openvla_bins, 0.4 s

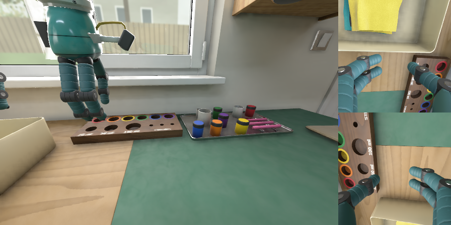R -143 -16 233, -5 85 53, 18 53 -83, 48, tips 0 -33 146, 12 32 147, -12 32 147. L -329 -4 196, -3 85 53, -20 -52 83, 42, tips 0 30 145, 12 -29 147, -12 -29 147. Base. Head -12 22. Camera 233, 0 -93 -37

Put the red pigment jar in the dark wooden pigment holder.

152 125 135 132 164 157 109 128 128 128 128 128 128 128 128 128 128 128 128 128 128 128 84 128 128 128 128 128 128 128 128 128 128 128 128 128 128
